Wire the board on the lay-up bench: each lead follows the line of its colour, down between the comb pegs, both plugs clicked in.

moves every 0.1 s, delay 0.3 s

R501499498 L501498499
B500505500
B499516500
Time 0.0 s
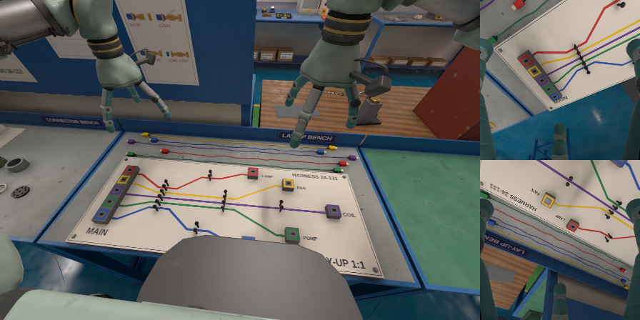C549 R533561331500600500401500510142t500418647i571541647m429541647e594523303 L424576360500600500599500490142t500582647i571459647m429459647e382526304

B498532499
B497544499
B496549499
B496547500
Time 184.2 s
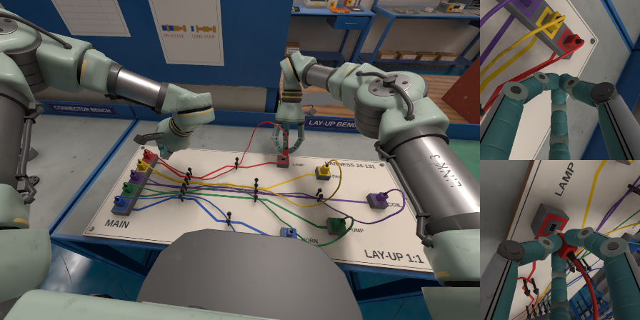C549 R534610359498589454488454412009t500494645i513506646m485507646e559546320 L436603352441577525429436530000t500505647i506496647m495495647e410525322

Lt500496497
R502499496 L502498498
hold
R502499496 L502498499
Lm506503497
L501498499
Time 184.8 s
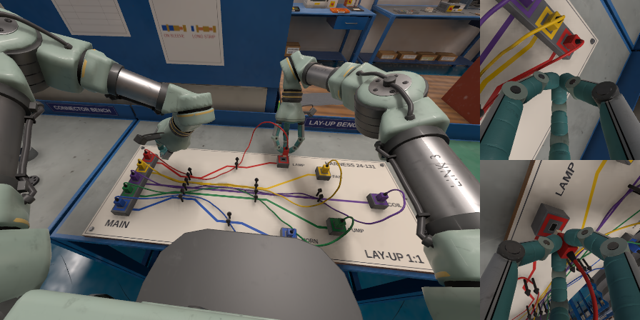C549 R534610359499589454488455412009t500494645i513506646m485507646e560546320 L436603351441577525429436530000t500507647i507496647m494496648e410525322

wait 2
R501502498500501500500t500511493i480490488m519491489
R501505499500502501500t500512493i478489487m521490488
R501507498i478489486m521489487
R500507497
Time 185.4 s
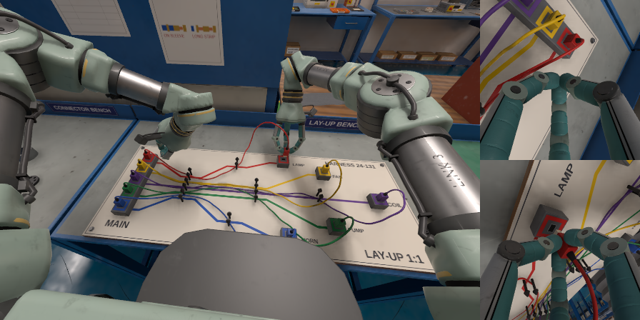C549 R534610359498589454488455412009t500494645i513506646m485507646e560546320 L436603351441577525429436530000t500507647i507496647m494495648e411525322

R499506496
R498506495
R498506496
R500506496
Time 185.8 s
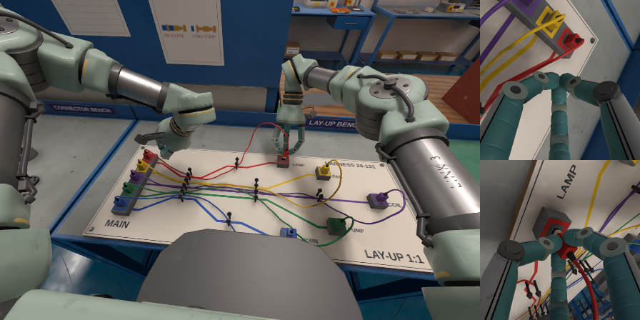C549 R534613359497589454487454412008t500494644i513505646m485506646e561548320 L436603351441577525429436530000t500507647i507496647m494495648e411525322

R501506497
R501507497
Rt500510494
R501505497
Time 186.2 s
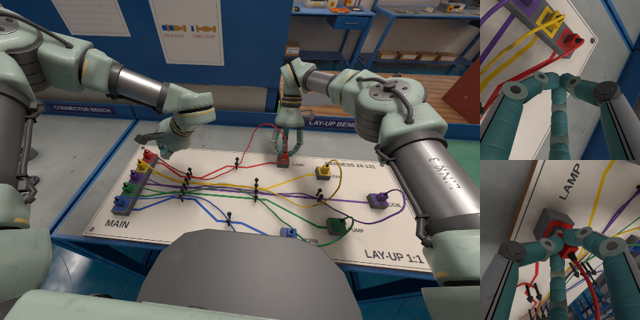C549 R533615359497589454487454412007t500496643i513505646m485505645e561549320 L436603351441577525429436530000t500507647i507496647m494495648e411525322

R501503497 Lt500496498
R501501497
hold
hold
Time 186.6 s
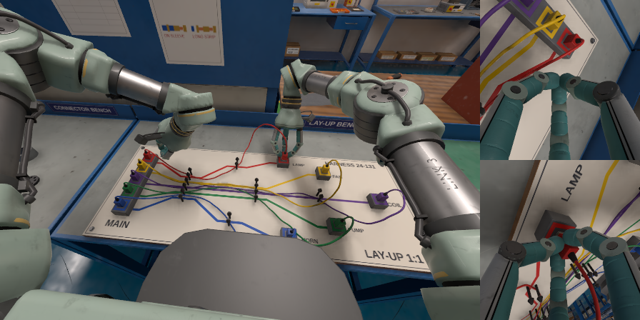C549 R534615359497589454487454412006t500497643i513505646m485505645e560549321 L436603352441577525429436530000t500507647i507496647m494495648e411525322

R501500497m521491488
R501499498t500503497i484494491m516494492
R501498498503500500500t500492501i495500497m506500498 Lm505503497
R501496498507499500500t500484503i504505500m498505501
R502494497513499499500t500484504i504506501m497506501
R501491495518499499500i504506501m497506501
R500488492522499499500t500496501
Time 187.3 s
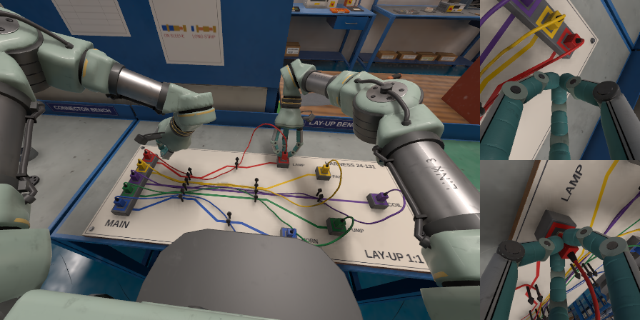C549 R533615359497589455487455411010t500493643i514505646m485505645e562548320 L436603351441577525429436530000t500507647i507496647m494495648e411525322

R499487491523498500500i501501500
R499488490523498500500m500499500
R498490490521498500500m501499500
R498492491517499500500
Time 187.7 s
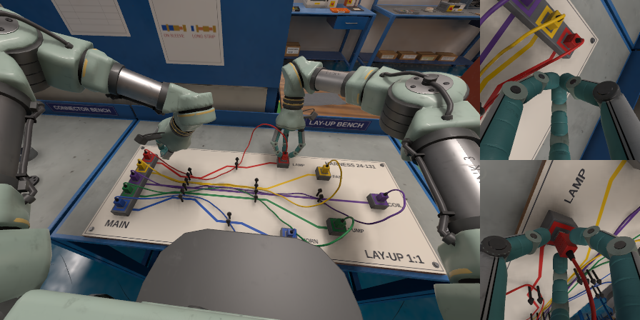C549 R534613358499597474488474404027t500479647i518511647m481512647e577543316 L436603351441577525429436530000t500507647i507496647m494495648e411525322

R498494493512499500500
hold
hold
hold
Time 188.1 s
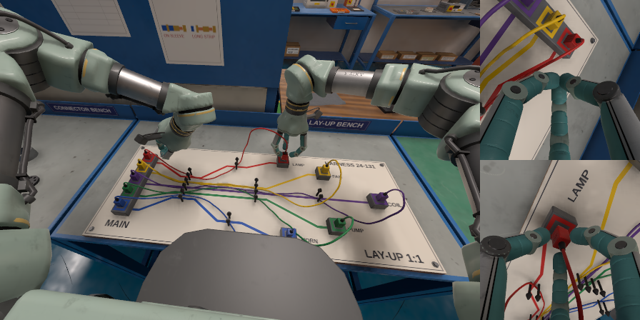C549 R533610356500600497490497401026t500479647i518511646m482511647e587541312 L436603352441577525429436530000t500507647i507496647m494495648e410525322

hold
hold
hold
R500500500
hold
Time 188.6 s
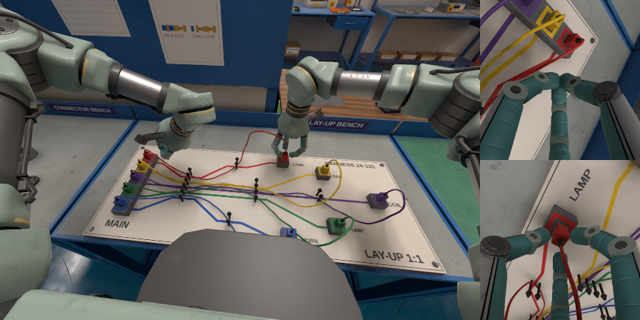C549 R533610356499600500490500400026t500479647i518511646m482511647e588540312 L436603352441577525429436530000t500507647i507496647m494495648e411525322

hold
hold
hold
hold
R500497498500500499500t500505500i496497500m504497500
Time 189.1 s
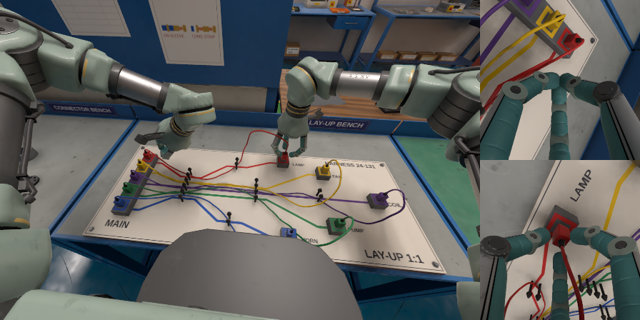C549 R533610356499600500490500400026t500479647i518511646m482511647e587541312 L436603352441577525429436530000t500507647i507496647m494495648e411525322

hold
R500497498t500505500m504497500
Rt500505500i496498500m505497500
Rt500505500i496498500m505497500
Rt500505500i496498500m505498500
R501500500t500501500m501499500
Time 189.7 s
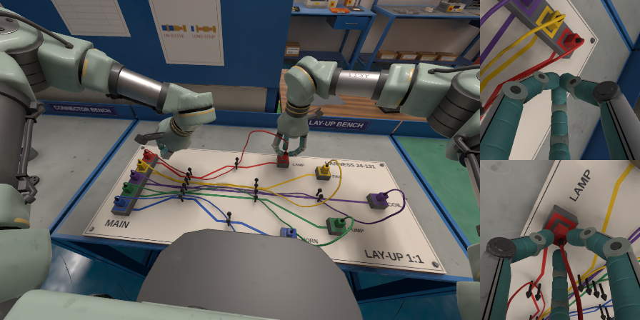C549 R533610356500600500491500400015t500485647i514508647m487507647e587540312 L436603352441577525429436530000t500507647i507496647m494495648e411525322

R501502501t500504498i494497497m506496497
R501504502t500509496i488493494m513493493
R500507501t500513493i483490489m518490489
R501510501i482490489m519490488
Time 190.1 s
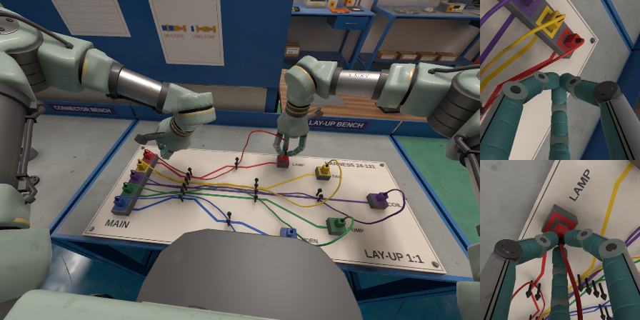C549 R533610357500600500490500400009t500489646i512507647m489506647e587540312 L436603352441577525429436530000t500507647i507496647m494495648e411525322

R501512501
R501514501
R501515501
R502512501
